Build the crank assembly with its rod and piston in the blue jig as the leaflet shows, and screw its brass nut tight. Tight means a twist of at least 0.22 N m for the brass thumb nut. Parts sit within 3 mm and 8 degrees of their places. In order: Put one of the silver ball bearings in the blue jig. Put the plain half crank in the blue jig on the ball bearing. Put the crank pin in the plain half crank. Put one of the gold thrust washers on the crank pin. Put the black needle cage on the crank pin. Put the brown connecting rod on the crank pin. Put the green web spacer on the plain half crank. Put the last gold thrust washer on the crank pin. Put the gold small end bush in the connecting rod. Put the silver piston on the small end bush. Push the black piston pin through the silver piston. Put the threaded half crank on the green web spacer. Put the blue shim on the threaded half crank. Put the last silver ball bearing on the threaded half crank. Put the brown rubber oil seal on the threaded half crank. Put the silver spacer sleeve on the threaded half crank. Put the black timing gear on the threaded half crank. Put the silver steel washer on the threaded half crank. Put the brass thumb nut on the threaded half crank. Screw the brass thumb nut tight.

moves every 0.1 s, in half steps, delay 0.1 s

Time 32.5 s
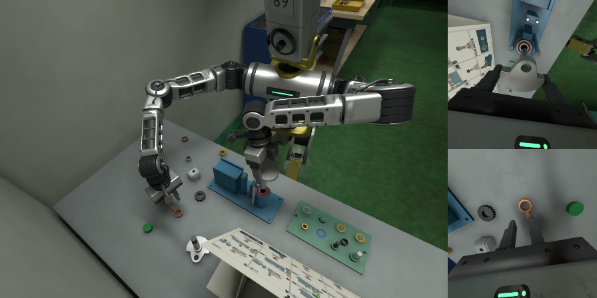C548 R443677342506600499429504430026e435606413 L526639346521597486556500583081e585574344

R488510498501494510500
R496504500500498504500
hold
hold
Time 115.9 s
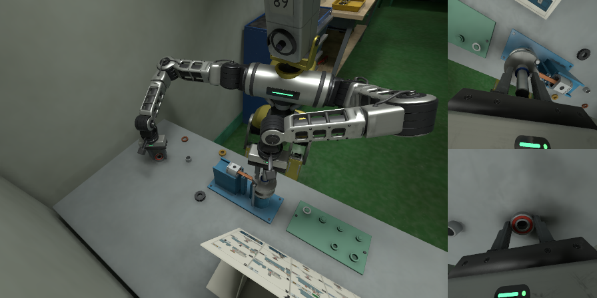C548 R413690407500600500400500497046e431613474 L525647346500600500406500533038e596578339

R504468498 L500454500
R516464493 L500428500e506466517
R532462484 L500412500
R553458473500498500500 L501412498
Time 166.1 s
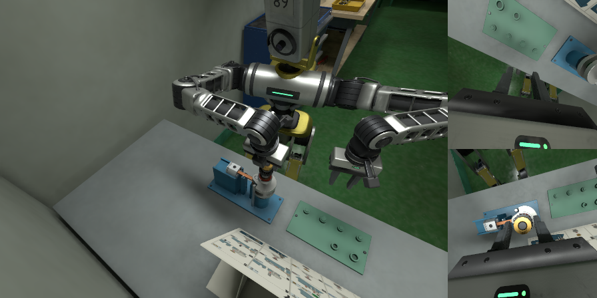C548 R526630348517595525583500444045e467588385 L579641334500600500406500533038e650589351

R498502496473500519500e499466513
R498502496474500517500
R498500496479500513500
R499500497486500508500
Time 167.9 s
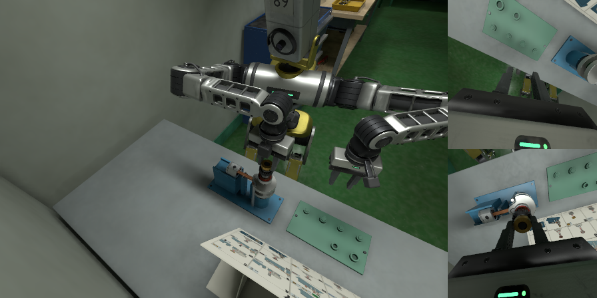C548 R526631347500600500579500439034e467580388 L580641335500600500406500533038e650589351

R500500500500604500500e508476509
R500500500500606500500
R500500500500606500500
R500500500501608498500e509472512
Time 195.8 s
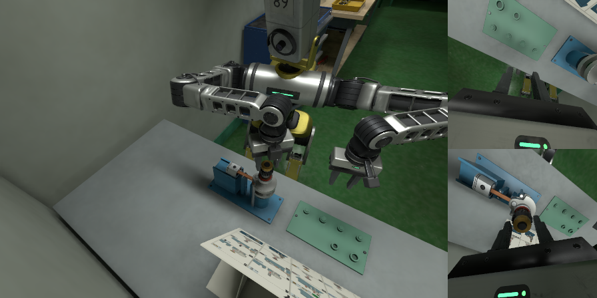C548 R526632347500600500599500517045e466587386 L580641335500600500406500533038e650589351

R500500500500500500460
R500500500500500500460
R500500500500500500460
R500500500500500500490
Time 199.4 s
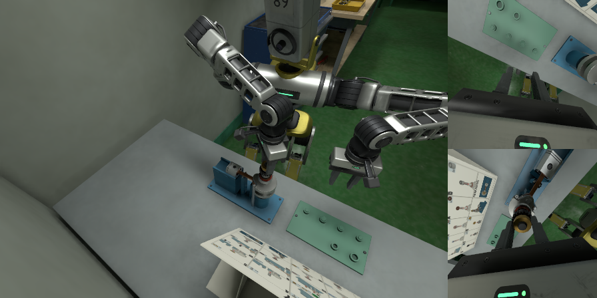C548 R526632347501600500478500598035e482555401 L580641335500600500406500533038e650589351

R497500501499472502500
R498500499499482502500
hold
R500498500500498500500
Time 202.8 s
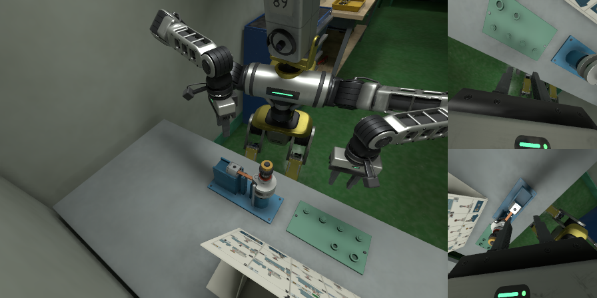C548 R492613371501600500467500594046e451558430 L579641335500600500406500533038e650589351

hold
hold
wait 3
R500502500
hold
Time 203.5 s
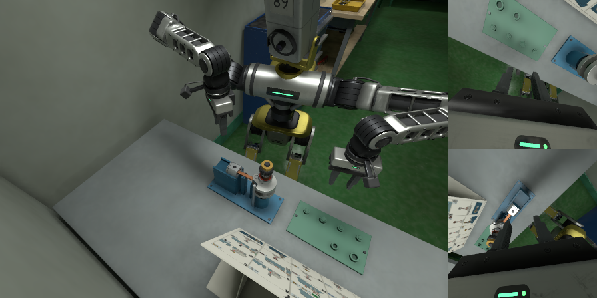C548 R491613372500600500467500594046e450559431 L580641335500600500406500533038e650589351

hold
hold
hold
hold
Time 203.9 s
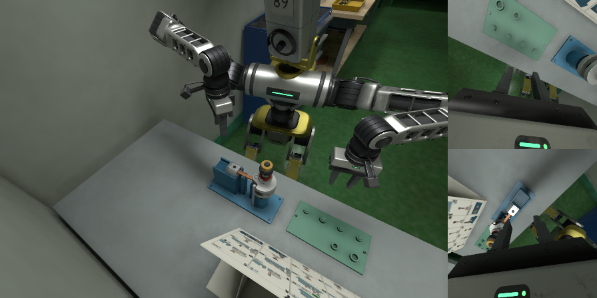C548 R491613372500600500467500594046e450559431 L580641335500600500406500533038e650589351

hold
hold
hold
hold
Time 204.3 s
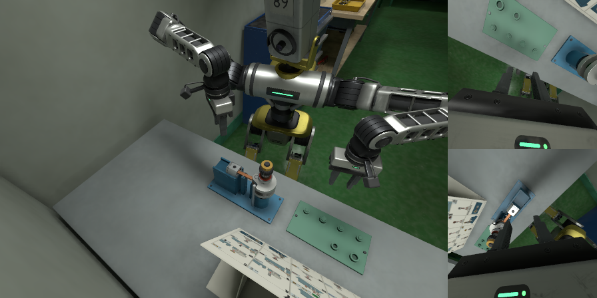C548 R491613372500600500467500594046e450559431 L580641335500600500406500533038e650589351

done
